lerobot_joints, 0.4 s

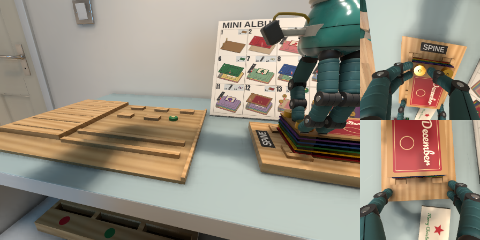R joints 90 58 -69 81 107 -75 25, 553 -149 896, -7 37 -93, 97 25 3, 113, tips 0 -66 145, 12 65 147, -12 64 146. L joints 104 36 -71 90 91 -91 -83, 483 -3 934, 1 -1 -100, 94 35 0, 28, tips 0 23 145, 12 -22 146, -12 -22 147. Torso joints 441. Base. Head 30 21. Camera 185 46 1019, 81 47 -36, 50 -87 0
{"right_j1.pos": 90.3, "right_j2.pos": 58.3, "right_j3.pos": -68.7, "right_j4.pos": 81.5, "right_j5.pos": 107.1, "right_j6.pos": -75.1, "right_j7.pos": 24.6, "right_grip.pos": 90, "right_thumb_x.pos": 0.0, "right_thumb_y.pos": -66.1, "right_thumb_z.pos": 144.9, "right_index_x.pos": 11.5, "right_index_y.pos": 64.7, "right_index_z.pos": 146.8, "right_middle_x.pos": -11.5, "right_middle_y.pos": 64.2, "right_middle_z.pos": 145.8, "left_j1.pos": 104.1, "left_j2.pos": 35.5, "left_j3.pos": -71.0, "left_j4.pos": 89.8, "left_j5.pos": 90.5, "left_j6.pos": -91.3, "left_j7.pos": -83.2, "left_grip.pos": 23, "left_thumb_x.pos": 0.0, "left_thumb_y.pos": 23.4, "left_thumb_z.pos": 145.5, "left_index_x.pos": 11.5, "left_index_y.pos": -22.0, "left_index_z.pos": 146.4, "left_middle_x.pos": -11.5, "left_middle_y.pos": -22.3, "left_middle_z.pos": 146.7, "t1.pos": 441.3, "forward.pos": 0.0, "left.pos": 0.0, "turn_left.pos": 0.0, "pan.pos": 30.0, "tilt.pos": 20.9}

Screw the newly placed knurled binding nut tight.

{"right_j1.pos": 89.8, "right_j2.pos": 58.4, "right_j3.pos": -68.8, "right_j4.pos": 82.0, "right_j5.pos": 106.4, "right_j6.pos": -74.3, "right_j7.pos": 24.5, "right_grip.pos": 89, "right_thumb_x.pos": 0.0, "right_thumb_y.pos": -63.4, "right_thumb_z.pos": 145.5, "right_index_x.pos": 11.5, "right_index_y.pos": 65.5, "right_index_z.pos": 146.8, "right_middle_x.pos": -11.5, "right_middle_y.pos": 64.5, "right_middle_z.pos": 146.5, "left_j1.pos": 103.8, "left_j2.pos": 35.6, "left_j3.pos": -70.9, "left_j4.pos": 90.0, "left_j5.pos": 90.5, "left_j6.pos": -91.3, "left_j7.pos": -32.2, "left_grip.pos": 22, "left_thumb_x.pos": 0.0, "left_thumb_y.pos": 23.7, "left_thumb_z.pos": 145.5, "left_index_x.pos": 11.5, "left_index_y.pos": -22.3, "left_index_z.pos": 146.4, "left_middle_x.pos": -11.5, "left_middle_y.pos": -22.5, "left_middle_z.pos": 146.6, "t1.pos": 441.6, "forward.pos": 0.0, "left.pos": 0.1, "turn_left.pos": 0.0, "pan.pos": 30.0, "tilt.pos": 20.9}
